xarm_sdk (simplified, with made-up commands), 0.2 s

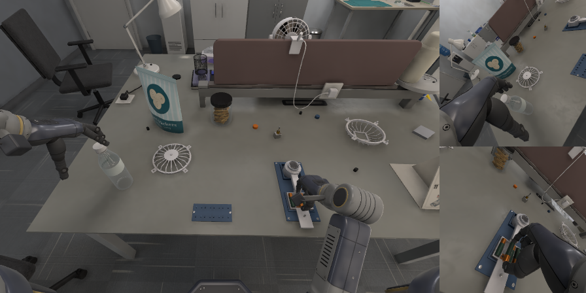R 399 -266 48, 0 0 -100, 100 -1 0, 29, tips 15 17 124, 15 76 125, 6 45 63, -10 43 56, -22 42 51. L 407 339 254, 0 0 -100, -91 42 0, 96, tips 15 12 123, 21 -106 124, 4 -106 125, -13 -107 122, -28 -104 102. Base. Head 0 48. Camera 111 1 625, 67 0 -74, 0 -100 0
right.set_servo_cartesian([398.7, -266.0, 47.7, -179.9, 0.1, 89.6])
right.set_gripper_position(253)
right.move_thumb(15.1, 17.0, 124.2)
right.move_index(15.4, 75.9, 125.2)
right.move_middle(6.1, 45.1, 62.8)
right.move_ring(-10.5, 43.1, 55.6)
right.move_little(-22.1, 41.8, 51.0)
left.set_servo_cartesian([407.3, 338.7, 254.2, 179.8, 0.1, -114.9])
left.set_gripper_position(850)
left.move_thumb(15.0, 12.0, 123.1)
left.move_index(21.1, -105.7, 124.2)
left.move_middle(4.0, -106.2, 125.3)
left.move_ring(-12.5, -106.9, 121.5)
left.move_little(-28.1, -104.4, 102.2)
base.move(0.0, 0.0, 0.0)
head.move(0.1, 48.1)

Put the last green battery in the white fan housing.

right.set_servo_cartesian([399.0, -266.0, 43.0, -177.8, -0.3, 90.3])
right.set_gripper_position(121)
right.move_thumb(16.1, 30.5, 122.2)
right.move_index(16.2, 62.6, 123.0)
right.move_middle(6.1, 44.4, 63.3)
right.move_ring(-10.2, 42.8, 55.7)
right.move_little(-21.6, 41.7, 50.9)
left.set_servo_cartesian([407.2, 338.7, 254.2, 179.9, 0.1, -114.9])
